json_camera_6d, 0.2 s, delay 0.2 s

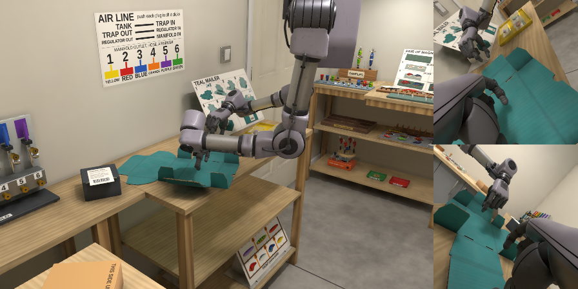R -8 -34 1597, -29 96 2, -49 -13 -86, 40, tips 15 8 117, 24 84 119, 5 43 74, -11 40 66, -27 38 59. L -58 72 1348, -9 91 40, -21 37 -90, 40, tips 15 -8 118, 24 -84 119, 5 -44 75, -11 -40 66, -27 -38 59. Base. Camera 638, 0 -93 -38
{"right": {"position": [-0.008, -0.034, 1.597], "rotation": [0.822, 0.258, -0.508, -0.492, -0.126, -0.861], "gripper": 0.040, "thumb": [0.015, 0.008, 0.117], "index": [0.024, 0.084, 0.119], "middle": [0.005, 0.043, 0.074], "ring": [-0.011, 0.040, 0.066], "little": [-0.027, 0.038, 0.059]}, "left": {"position": [-0.058, 0.072, 1.348], "rotation": [0.973, 0.169, -0.159, -0.212, 0.374, -0.903], "gripper": 0.040, "thumb": [0.015, -0.008, 0.118], "index": [0.024, -0.084, 0.119], "middle": [0.005, -0.044, 0.075], "ring": [-0.011, -0.040, 0.066], "little": [-0.027, -0.038, 0.059]}, "base": [0.000, 0.000, 0.000]}

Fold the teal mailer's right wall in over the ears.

{"right": {"position": [-0.007, -0.011, 1.610], "rotation": [0.820, 0.263, -0.508, -0.500, -0.102, -0.860], "gripper": 0.040, "thumb": [0.015, 0.009, 0.117], "index": [0.024, 0.085, 0.119], "middle": [0.005, 0.043, 0.074], "ring": [-0.011, 0.040, 0.067], "little": [-0.027, 0.038, 0.060]}, "left": {"position": [-0.055, 0.082, 1.361], "rotation": [0.973, 0.170, -0.156, -0.210, 0.376, -0.903], "gripper": 0.041, "thumb": [0.015, -0.008, 0.118], "index": [0.025, -0.084, 0.119], "middle": [0.005, -0.044, 0.075], "ring": [-0.011, -0.040, 0.067], "little": [-0.027, -0.038, 0.060]}, "base": [0.000, 0.000, 0.000]}
